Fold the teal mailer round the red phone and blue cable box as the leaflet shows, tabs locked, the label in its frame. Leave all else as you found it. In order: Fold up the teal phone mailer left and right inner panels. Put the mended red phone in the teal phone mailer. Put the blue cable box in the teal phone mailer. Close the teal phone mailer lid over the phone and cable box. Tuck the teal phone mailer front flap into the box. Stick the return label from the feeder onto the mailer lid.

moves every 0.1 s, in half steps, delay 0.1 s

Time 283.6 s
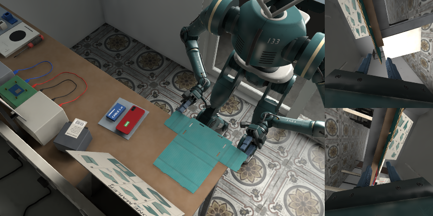C555 R513800451438500421539413470042e531777564 L583799395439500421540587469042e677766408

R494494494500500500460 L494494494500500500461
R500492500 L500494500
R502492501 L502494501
R500492500 L500492500
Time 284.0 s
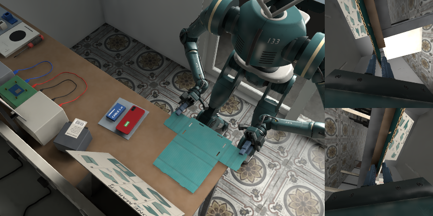C555 R511799448438500421539413470014e530778562 L581798392439500421539587469012e676766407

R499496502 L501494498
R496498502 L502494497
R496496502 L504494498
hold
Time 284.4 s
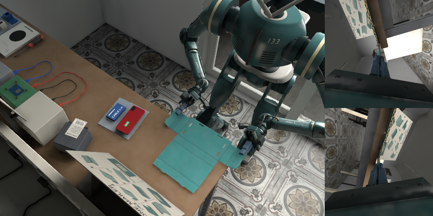C555 R512797448439500421539413470002e530778563 L581795393438500421539587469002e676765406

hold
hold
R499498502516502520500 L501498498484498480500
R501494498531502540500 L498494499469498460500
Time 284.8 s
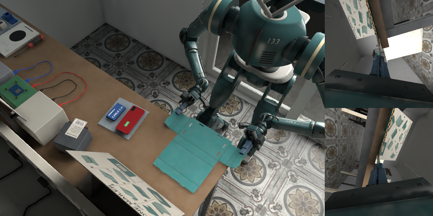C555 R512797448439500421539413470002e530778563 L581795393438500421539587469002e676765406

R504492498537502546500 L497492501463498454500
R504492498537502546500 L496492502463498454500
R504494498537500546500 L496492502464500452500
R505494496537500546500 L495492504463500454500
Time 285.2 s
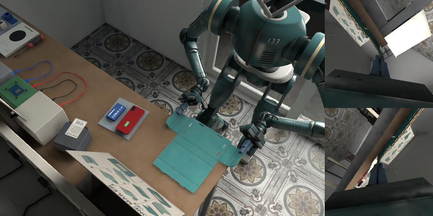C555 R513795447438500421563439451002e530778562 L580794394438500421562561451002e675765406

R505494496536500548500e490500493 L495494504463500454500e487498491
R503494495536500548500 L493494503463500454500
R504496493535500545500 L492496502465500455500
R504496493535500545500 L491496503463500454500
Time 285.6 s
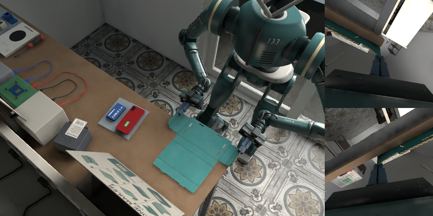C555 R514794446438500421577480440002e529778561 L578792394438500421577520440002e673765404

R506498492535500545500 L491496503463500454500e482496491
R506498492535500545500 L491498503465500455500e482496488
R506498492537498546500 L489498502465502455500e484498492
R505498489537498546500 L489498502465502455500e486498493
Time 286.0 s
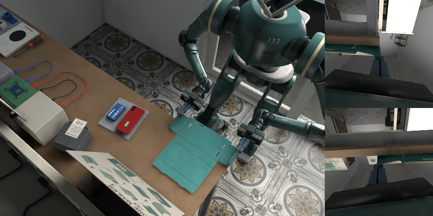C555 R515793444438500422576523439002e528779559 L576791395439500421577476441002e670765402

R505498489535498545500 L489498502465502455500e484496492
R505500489535498545500 L486500503465502455500
R504500486535498545500 L484500502465502455500
R504500483535498545500 L483500501465502455500
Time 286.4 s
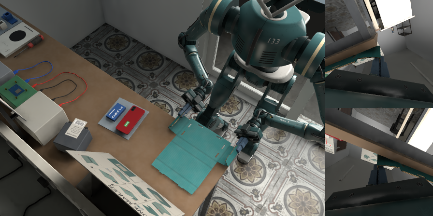C555 R516793442437500422561563451002e527780556 L574791395439500421562437453002e666764401

R504502483535498545500 L483502501465504455500
R507502483535498545500 L481502499465504455500e477494487
R507502483535498545500 L480504501465504455500e474492488
R506504480536496543500 L479504503468504455500e477494492
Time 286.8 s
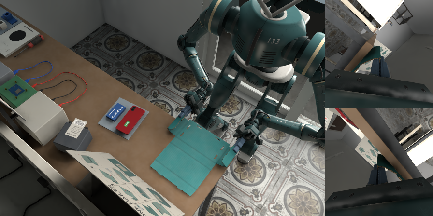C555 R516792439437500422533590473002e527781553 L571791395440499420535410474002e662764399

R506504480536496543500 L479506503468504455500e478496490
R506506480534496542500 L478506500467504456500e478494490
R503504481536496543500 L479504498465506455500e479492491
R501504481535496545500 L481504497465504455500e481490489
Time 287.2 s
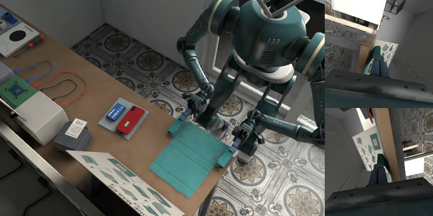C555 R516793436437500423500600499002e526782549 L567791394440500420501400500002e656763398

R501504481535496545500 L481506497466504453500e479490488
R501504481536498543500 L481504497466504453500e479488488
R501502481536498543500 L479502496465506455500e479486488
R499500480535498545500 L480502494465504455500e478486490
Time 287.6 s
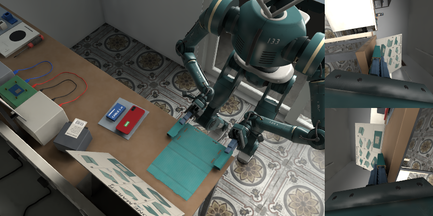C555 R516794431437500423464588530002e524782543 L563792393439500421463412529002e650761395

R498500477535498545500 L479502496467504456500e476486489
R500498478535498545500 L479500496467504456500
R502500482536498543500 L481500499465504455500
R504502486536498543500 L484502502465502455500
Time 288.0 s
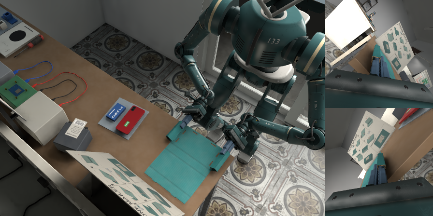C555 R516794427437500423440564548002e523782539 L559792391439499421440436547002e646759394

R505504489534498542500 L488504504468502457500
R504506491531498537500 L491504503471502461500e478486493
R504508493527498532500 L492504504476502467500
R503508495523498527500 L495506504479502470500
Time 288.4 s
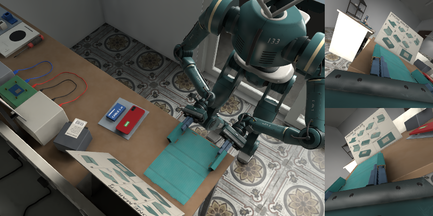C555 R517794425437499422425528560002e522782536 L556792392438499421425472560002e640757393

R503508495522500524500 L495506504481502471500
R502508497521500523500 L495506504483502475500
R501508498513500513500 L497504501491500484500
L500504500500500493500
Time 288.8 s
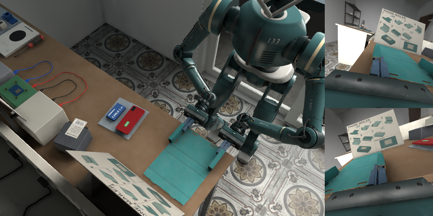C555 R518794424437499422422503563002e521782534 L555793393438498422422498562002e637756393

R498508499503500499500
hold
hold
R501508498 L500504500
R505508496 L499506502
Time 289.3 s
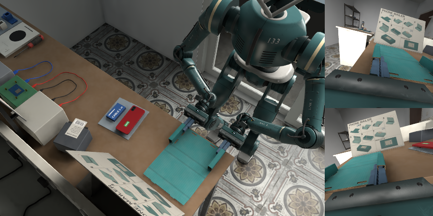C555 R518794424437499422422500563002e521782534 L555793393438498422422500562002e637756393

R507508493 L498506503
R510510492 L495506504
R509510494 L494508506
R509510494 L494508506
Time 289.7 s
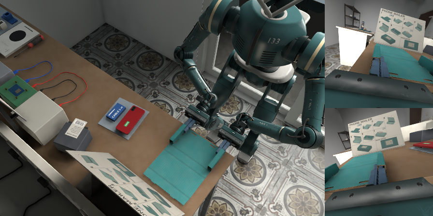C555 R519794423437499422422499563002e522783533 L555793393438498421421500562002e637756393

R509510494 L494506506
R507508493 L491506506
R510508492e498500492
R511508491
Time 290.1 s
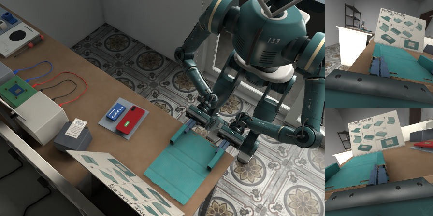C555 R520795422437499423423499563002e523783532 L554793393439499421421501561002e636757393

hold
R513508492
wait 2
R510506492501496496510 L494504506
R508504496501496496507 L495502504
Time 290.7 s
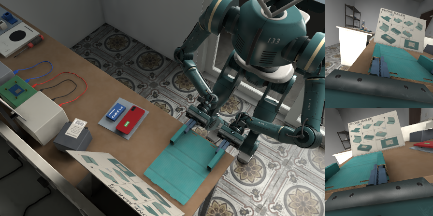C555 R521795422437499422422499563007e522783532 L554793393439499421421501561002e636757393

R500500500 L498500503
R498496506 L500500500
R511498517 L500500500
R522502529
